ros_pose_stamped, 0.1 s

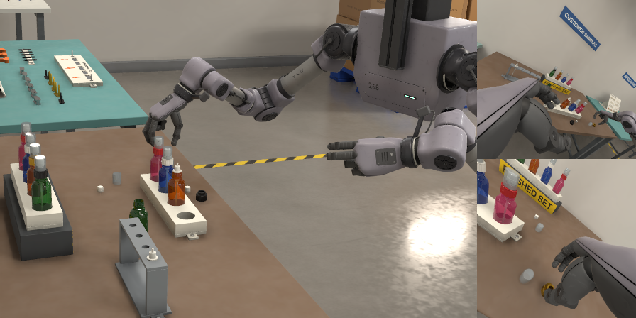R 496 -467 68, 0 -1 -100, 95 -32 0, 42, tips 15 18 124, 23 75 126, 5 75 125, -11 40 66, -27 37 60. L 501 202 251, -26 -90 -34, -96 27 0, 62, tips 15 -8 124, 24 -86 126, 5 -85 125, -11 -40 66, -27 -37 59. Base. Camera 1725 1181 787, -64 -69 -35, -75 66 5
right_pose: {position: {x: 0.4957, y: -0.4668, z: 0.0684}, orientation: {x: 0.812, y: 0.584, z: -0.003, w: 0.002}}
right_gripper: {position: 0.0422}
right_thumb: {thumb_x: 0.0150, thumb_y: 0.0180, thumb_z: 0.1243}
right_index: {index_x: 0.0230, index_y: 0.0750, index_z: 0.1256}
right_middle: {middle_x: 0.0050, middle_y: 0.0753, middle_z: 0.1250}
right_ring: {ring_x: -0.0113, ring_y: 0.0401, ring_z: 0.0660}
right_little: {little_x: -0.0270, little_y: 0.0375, little_z: 0.0597}
left_pose: {position: {x: 0.5006, y: 0.2024, z: 0.2507}, orientation: {x: 0.494, y: -0.653, z: 0.345, w: 0.459}}
left_gripper: {position: 0.0620}
left_thumb: {thumb_x: 0.0149, thumb_y: -0.0085, thumb_z: 0.1239}
left_index: {index_x: 0.0240, index_y: -0.0856, index_z: 0.1255}
left_middle: {middle_x: 0.0050, middle_y: -0.0853, middle_z: 0.1253}
left_ring: {ring_x: -0.0113, ring_y: -0.0403, ring_z: 0.0661}
left_little: {little_x: -0.0270, little_y: -0.0374, little_z: 0.0591}
base: {forward: 0.0000, left: 0.0000, turn_left: 0.000}

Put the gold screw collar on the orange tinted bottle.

right_pose: {position: {x: 0.4874, y: -0.4793, z: 0.0472}, orientation: {x: 0.817, y: 0.576, z: 0.000, w: -0.001}}
right_gripper: {position: 0.0421}
right_thumb: {thumb_x: 0.0151, thumb_y: 0.0178, thumb_z: 0.1243}
right_index: {index_x: 0.0232, index_y: 0.0746, index_z: 0.1256}
right_middle: {middle_x: 0.0050, middle_y: 0.0744, middle_z: 0.1249}
right_ring: {ring_x: -0.0115, ring_y: 0.0400, ring_z: 0.0654}
right_little: {little_x: -0.0271, little_y: 0.0378, little_z: 0.0595}
left_pose: {position: {x: 0.5012, y: 0.2027, z: 0.2509}, orientation: {x: 0.494, y: -0.653, z: 0.345, w: 0.459}}
left_thumb: {thumb_x: 0.0149, thumb_y: -0.0077, thumb_z: 0.1243}
left_index: {index_x: 0.0243, index_y: -0.0854, index_z: 0.1255}
left_middle: {middle_x: 0.0050, middle_y: -0.0858, middle_z: 0.1253}
left_ring: {ring_x: -0.0113, ring_y: -0.0403, ring_z: 0.0662}
left_little: {little_x: -0.0273, little_y: -0.0376, little_z: 0.0590}
